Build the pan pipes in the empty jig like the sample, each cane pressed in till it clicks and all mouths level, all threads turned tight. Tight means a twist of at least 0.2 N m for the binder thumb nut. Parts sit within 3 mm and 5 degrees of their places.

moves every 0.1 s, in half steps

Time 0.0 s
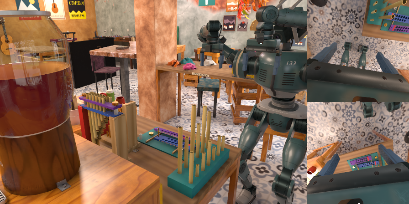C520 R578567570500600500571500429110e582528643 L602553475500600500430500571110e676513480

hold
L506494492
L516488481
L534474463
L551460445
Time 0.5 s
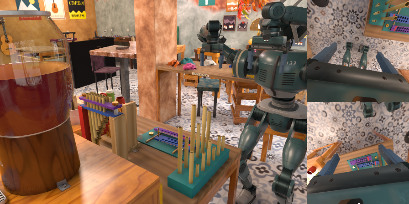C520 R578567570500600500571500429110e582528643 L607549470499600500430500571110e679513478

L564450431
L567448426e544492483
L556458440
L538470458
L520484476
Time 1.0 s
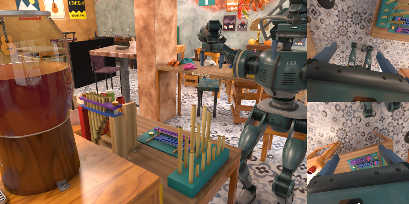C520 R578567570500600500571500429110e582528643 L621538455499600500430499571110e688511473

hold
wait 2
L500500500
hold
R500496500 L500496500
R500486500e500486500 L500486500e499484502
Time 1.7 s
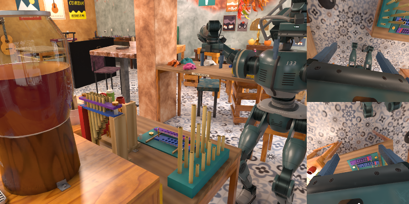C520 R578566570500600500571500429110e582527643 L621538454499600500430500571110e689511473

R500472500e500470500 L500472500e499468502
R500460500e500460500 L500458500e499458502
R500450500e503454499 L500450500e495458502
R500450500e503454499 L500450500e495458502
R500454500e500456500 L499456502e497458501
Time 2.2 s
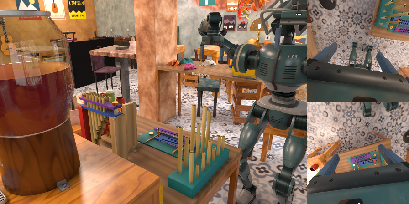C520 R578555569500600500571500429110e582517643 L621527454499600500430500571110e688501474

R500460500e498460499 L500460500e500458500
R500460500e500460500 L500460500e500458500
R500458500e500458500 L500458500e500458500
R500458500e500458500 L500460500e500458500
R500460500e500458500 L500460500e501458498
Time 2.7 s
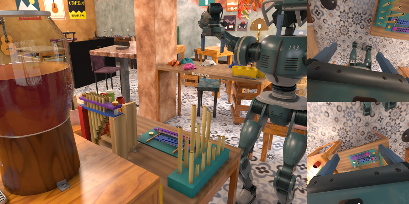C520 R578544569500600500571500429110e582506643 L621516454499600500430500571110e688490474

R500458500e500458500 L500458500e498458499
R500458500e500458500 L500458500e500458500
R500460500e500460500 L500460500e500460500
R500464500e499462502 L500464500e501460498
R500472500e496466503 L500472500e504460495
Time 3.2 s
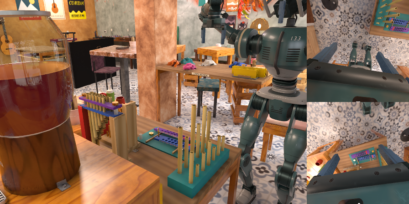C520 R578534569500600500571500429110e582495643 L621506454499600500430500571110e688479474

R500486500e496478503 L500486500e504474495
hold
hold
hold
hold
hold
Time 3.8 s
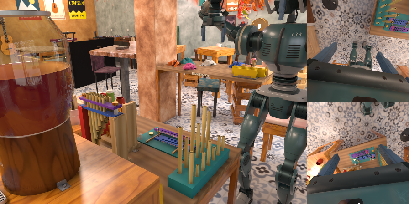C520 R578532570500600500571500429110e582493643 L621503454499600500430500571110e689476473

B501498502
B502495506
B504490512
B506485518
B508480523
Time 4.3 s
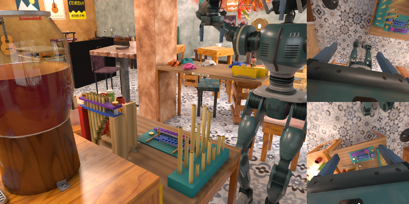C520 R574532568500600500573500431110e576493641 L621503454499600500428500569110e688476475

B509476528
B511472532
B512469536
B514467539
B515465542
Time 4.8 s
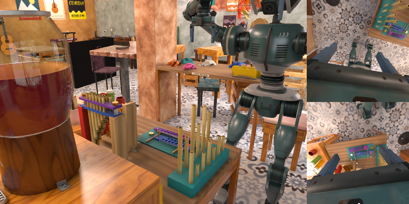C520 R562532562500600500580500440110e553493634 L621503454499600500421500561110e684476483

B515463544
B515462545
B516463545
B516463544
B515464542
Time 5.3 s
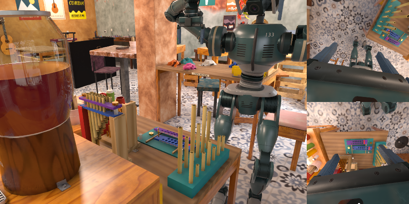C520 R544532550500600500588500453110e524493620 L620503453499600500412500547110e678476492

B514466540
B513469537
B512471535
B510475531
B508479525
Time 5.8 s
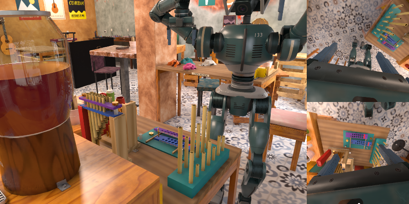C520 R530532537500600500594500467110e502493605 L620503452500600500406500534110e672476499

B506483520
B505487515
B503492509
hold
hold
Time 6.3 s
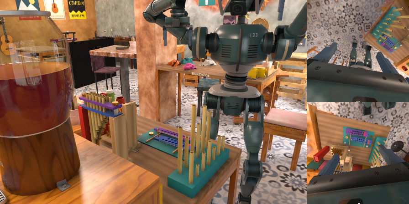C520 R526532532500600500596500472110e494493599 L619503452500600500404500529110e670476501

hold
hold
R496500501500504500500
R491500501499508498500
R487500502498512497500
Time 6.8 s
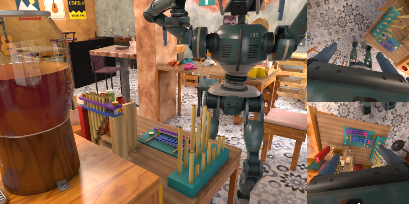C520 R526532532500600500595500469110e494493599 L620503452499600500404500529110e670476501

R482500503496518498500e499508516
R478500503496524498500e502506520
R475500506497530495500e499510523
R470502506495534493500e496518525
R466504507495538493500e494522526
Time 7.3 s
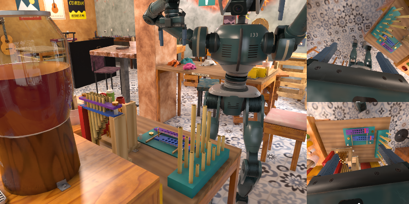C520 R519532534504600496585495448110e494497605 L620503452499600500404500529110e670476501

R463506507494540492500e494526526
R461508508496544491500e494528526
R460510509496546488500e494532526
R460514509497550485500e493538525
R461518508498550484500e492540523
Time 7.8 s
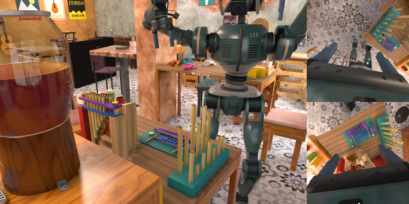C520 R509534536511599489556484418110e492505612 L620503452499600500404500529110e670476501

R462524505500552483500
R465528503502552482500
R469532498502552482500e489548508
R474534494503552480500e487552502
R476536490507550478500e487548495
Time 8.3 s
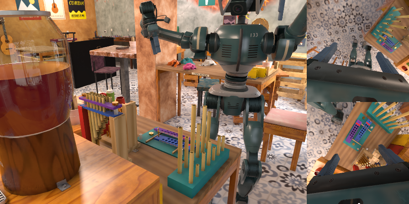C520 R501541536520596482513479403110e489518615 L620503452499600500404500529110e670476501

R481538487509548479500e486546488
R486538480510546480500e486546483
R493538476513544481500e484546477
R496538471514542482500e485536472
R498536467517542486500e486528466
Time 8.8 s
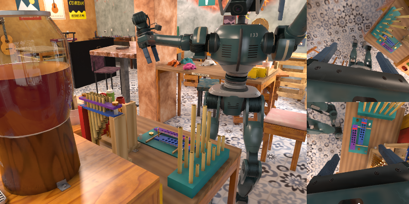C520 R497551530531593480464492407110e485529610 L620503452499600500404500529110e670476501

R503532466519540489500e488524462
R504530465519538492500e488520459
R504526465518536494500e490516455
R504522465520536498500e491502457 Le503498500
R504518465520534500500e494494457
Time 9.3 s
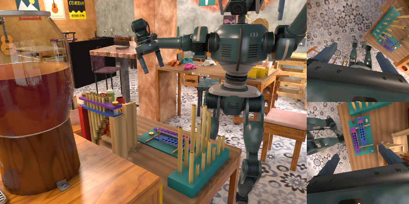C520 R498559521532593485436510424110e482534600 L620503452499600500404500529110e670476501

R503514463521538505500e493486456 Le500502500
R500512466520538508500e497482458
R496508473517534507500e500482466
R494504477515532511500e501476470
R492500481514532512500e501474474
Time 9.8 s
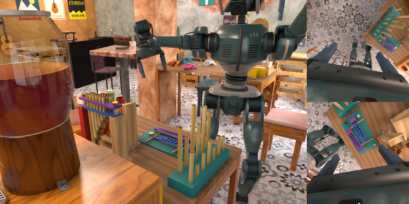C520 R497561513523597493414517451110e481529589 L620503452500600500404500529110e670476501

R490496483512530513500e501476474
R487496485510528515500e503474476
R485494489508528514500e504472485
R484492492507526513500e505472489
R484492494507522513500e505474489
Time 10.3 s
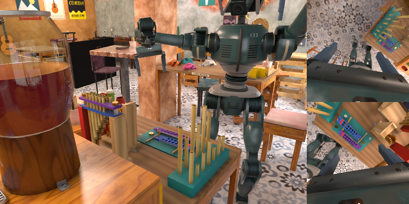C520 R494560510511599497404510475110e482522584 L620503452499600500404500529110e670476501

R485492496505520511500e504476492
R486494498503518510500e504482495
R489494498501514509500e504484495
R492494499502512506500
R493494500501508504500
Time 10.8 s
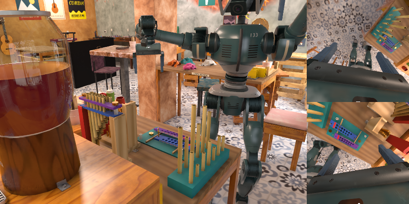C520 R491558509501600500400501492110e483517582 L620503452499600500404500529110e670476501

R496498501
R499500498501502502500
hold
R500500500500500500500
hold
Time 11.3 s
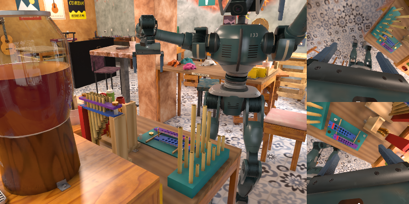C520 R490558508500600500400500494110e483517582 L620503452499600500404500529110e670476501

R501502502500502500460
R504514499500512500460
R508530501500524500460
R514552502502544499460
R520570503502562499464
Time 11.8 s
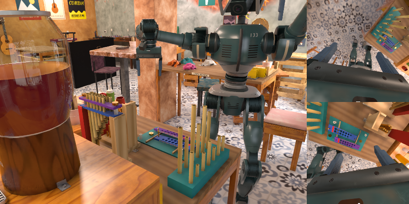C520 R492564509500600500401500512083e483519582 L620503452499600500404500529110e670476501

R522580504502572499500
R522580504502574499500e497514500
R524582503502574499500e498512494
R524582503500574500500e500508493
R523584505500574500500e499520491
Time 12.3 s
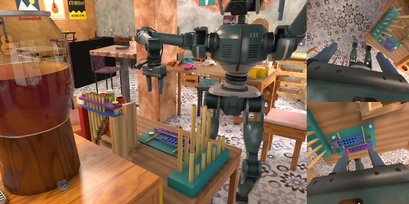C520 R498586510502600502430500571056e482523582 L620503452499600500404500529110e670476501

R522580504500574500500e497526492
R522582504500576497500e497526490
R523580501499574498500
R522582504499574498500
R522582504499574498500e500528483
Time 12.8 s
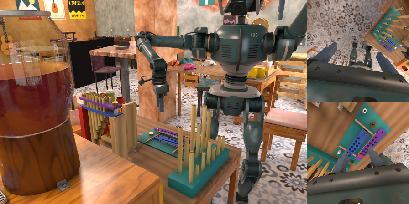C520 R504607510504600500490500599056e482529578 L620503452499600500404500529110e670476501

R522582504499576498500e500530480
R522582504499574498500
R520578503499572498500
R518574504499566498500
R514554502499550498500e503530488
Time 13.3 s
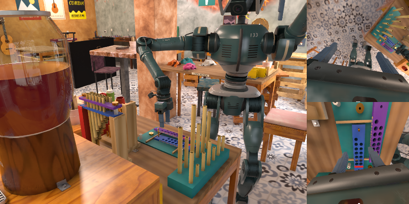C520 R510629511505600497553499585056e482536573 L620503452499600500404500529110e670476501

R511534502500534500500
R506514501498516501500
R502504499
R498500501500500500500
hold
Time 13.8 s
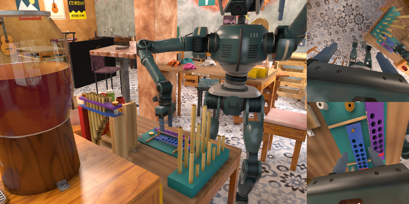C520 R511633511505600496565500576056e482539572 L620503452499600500404500529110e670476501

R500504500
R500518497
R500538497
R503560498500500497500
R505570497
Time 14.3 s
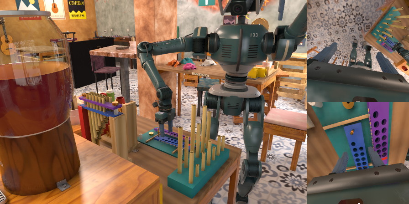C520 R511641511506600496565499576056e483542568 L620503452499600500404500529110e670476501

R504562495
R502542496
R500520500
R500506500
hold
hold
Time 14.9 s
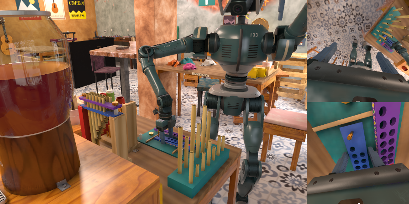C520 R512651510506600496566499575056e485547564 L620503452499600500404500529110e670476501

R500500500500502500493
hold
R500500500500500500500
R500500500500498500493
hold
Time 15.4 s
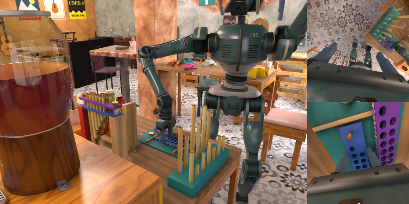C520 R512651510506600496566499575048e485547564 L620503452499600500404500529110e670476501

R501500502500500500500
R501496502
R500482500500500500493
R499462498
R502432499e489464525
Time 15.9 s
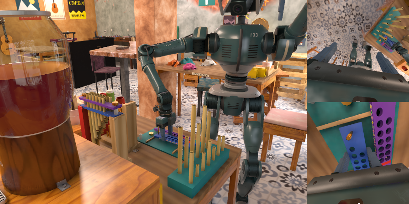C520 R512645510506600496566499575047e484545566 L620503452499600500404500529110e670476501

R502406499
R502394499
R502390499
R499392498502498499500
R494392499502492499500
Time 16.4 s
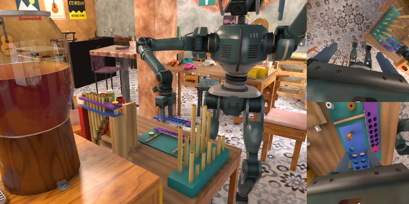C520 R512617510506600497564499577047e482536576 L620503452499600500404500529110e670477501

R488392497502478499500
R480396497500464500500e499472526
R469406495500450500500e500476514
R461420493500438500500e501478509
R457440494501430502500e501486504
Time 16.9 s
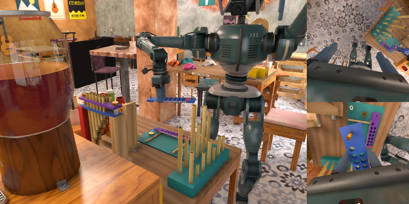C520 R504592509507600499526499596047e481529582 L620503452499600500404500529110e670476501

R455458495501428502500
R455470495501428502500
R454478494498428501500
R453486496498428501500
R454492498498428501500
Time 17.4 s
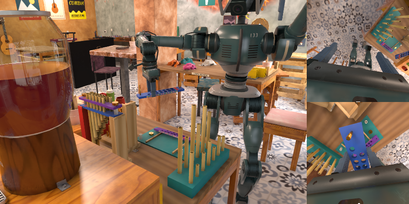C520 R492586508505600502462500592047e481528582 L620503452499600500404500529110e670476501

R453496499500426503500
R452500498500426503500
R452500498498428501500
R453500499498428501500e500494497
R453498499498428501500
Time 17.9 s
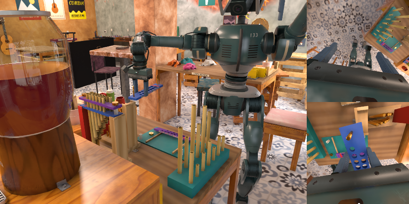C520 R480586508502600503413500549047e481528581 L620503452499600500404500529110e670476501

R453498499498426501500
R453500499499426498500
R452500502499428498500
R452500502498428501500
R452498502498426501500
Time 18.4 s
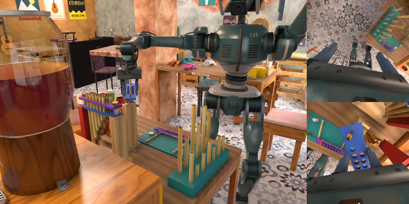C520 R467586508500600501401500485047e481529581 L620503452499600500404500529110e670476501

R452498502500426500500
R452498502499428498500
R455500503499430498500
R458498503500434500500
R468498503500452500500e501496492
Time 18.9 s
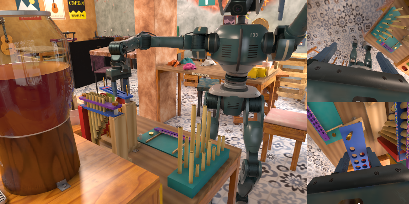C520 R455585508501600500429500430047e481529579 L620503452499600500404500529110e670476501

R480500502500470500500e502490496
R491500501498484501500e500494500
hold
hold
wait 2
R502506499
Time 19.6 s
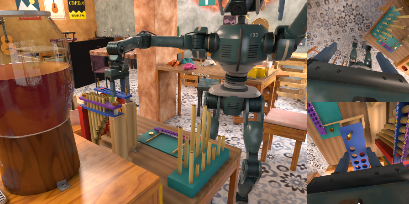C520 R453585509501600499436500423047e482528578 L620503452499600500404500529110e670476501

R504514495
R505518494
R505518494499502498500
R505518497
R502518499500500500500
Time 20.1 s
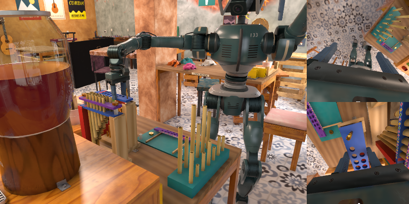C520 R454590507501600499435500424047e482529578 L620503452499600500404500529110e670476501

R500518500
R500516500
R500510500
hold
hold
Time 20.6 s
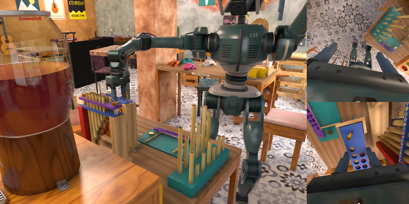C520 R454593507501600499436500423047e482530577 L620503452499600500404500529110e670476501

R500500500500500500510
R500500500500500500508
hold
hold
R500496500
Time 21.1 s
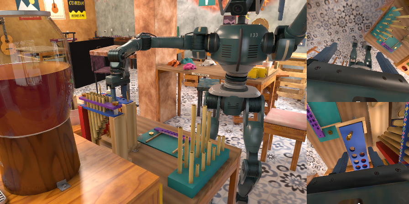C520 R454593507501600499436500423055e482530577 L620503452499600500404500529110e670476501

R500482500
R502464499
R507434495500504500500
R516414491500510500500
R540416477500524500500
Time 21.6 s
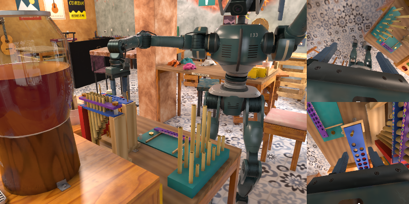C520 R455583507501600499434500425055e482527577 L620503452500600500404500529110e670476501

R563436465502536499500
R582474456502546499500
R591510455500552500500
R593536455500554500500e506494474
R591548459500552500500
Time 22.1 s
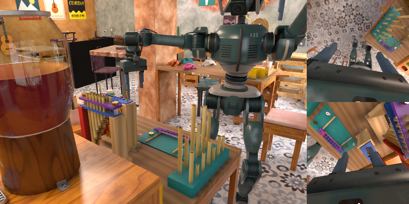C520 R477576496501600499409501458055e483524571 L620503452500600500404500529110e670476501

R591556462500552500500
R589560466500552500500
R589560466500550500500
R587560470500550500500
R586566473500548500500
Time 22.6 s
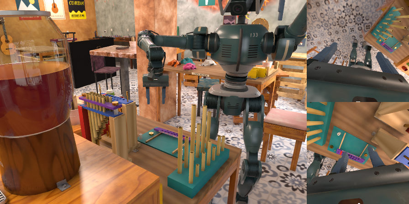C520 R501591487501600500400501503055e486527560 L620503452500600500404500529110e670476501

R583570475497546500500
R578578479497544500500e522518448
R570582482500542500500
R561588486500536500500
R552596487500530500500
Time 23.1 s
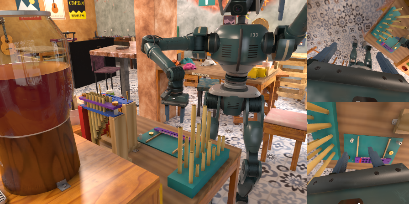C520 R521612482501600500409500541055e492533546 L620503452499600500404500529110e670476501

R539600492500522500500
R527596493497516500500
R514576495
R504550499500504500500
R500522500
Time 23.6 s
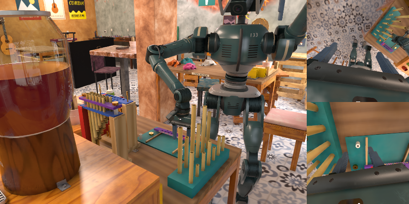C520 R527634480501600500415501553055e497544539 L620503452500600500404500529110e670476501

R500508500
hold
hold
R500512500498500501477
R500528500
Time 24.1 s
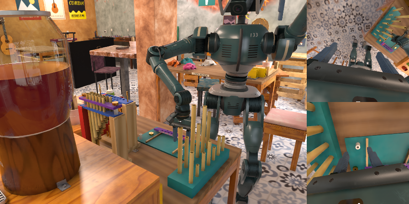C520 R527637480500600500415500553046e497545539 L620503452499600500404500529110e670476501

R500546500e512520489
R497556500e517526486
R500550500
R500536500
R500518500
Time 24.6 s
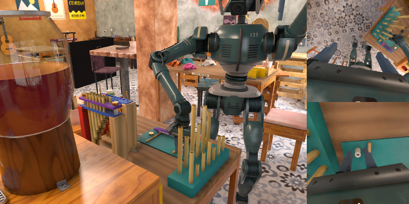C520 R527649480500600500415500553032e501551537 L620503452499600500404500529110e670476501

hold
R500500500
R500500500
R500500500500500500497
hold
R500500500500500500497
